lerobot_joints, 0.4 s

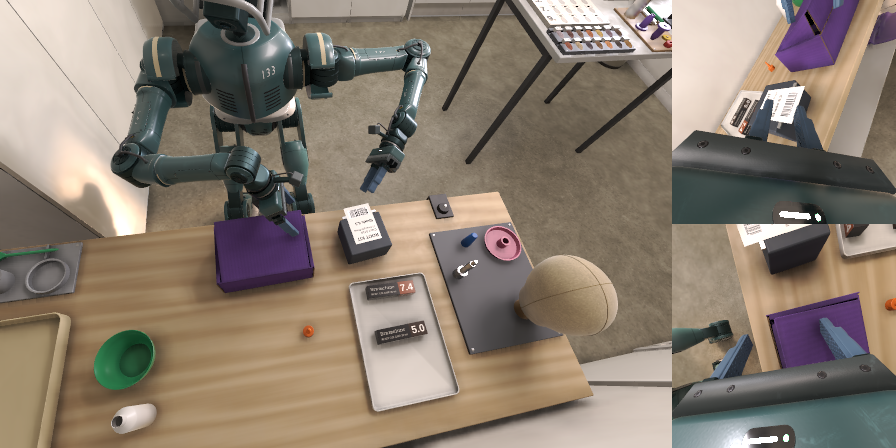R joints 88 12 -68 84 -95 85 -20, 498 73 123, 15 42 -89, 99 -2 16, 95. L joints 95 101 -98 127 -58 22 -93, 438 295 121, 72 -60 -34, -58 -26 -78, 30. Torso joints 251. Base. Camera 883 52 853, -42 16 -89, 18 98 9
{"right_j1.pos": 87.6, "right_j2.pos": 11.8, "right_j3.pos": -67.8, "right_j4.pos": 84.4, "right_j5.pos": -95.2, "right_j6.pos": 84.6, "right_j7.pos": -19.8, "right_grip.pos": 86, "left_j1.pos": 95.4, "left_j2.pos": 100.9, "left_j3.pos": -98.1, "left_j4.pos": 127.4, "left_j5.pos": -57.5, "left_j6.pos": 22.2, "left_j7.pos": -93.0, "left_grip.pos": 27, "t1.pos": 251.5, "forward.pos": 0.0, "left.pos": 0.0, "turn_left.pos": 0.0}

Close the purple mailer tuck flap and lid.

{"right_j1.pos": 84.4, "right_j2.pos": 13.7, "right_j3.pos": -70.3, "right_j4.pos": 89.3, "right_j5.pos": -98.5, "right_j6.pos": 81.0, "right_j7.pos": -17.7, "right_grip.pos": 86, "left_j1.pos": 108.2, "left_j2.pos": 105.9, "left_j3.pos": -117.5, "left_j4.pos": 124.7, "left_j5.pos": -41.7, "left_j6.pos": 23.1, "left_j7.pos": -133.2, "left_grip.pos": 27, "t1.pos": 252.6, "forward.pos": 0.0, "left.pos": 0.1, "turn_left.pos": 0.0}
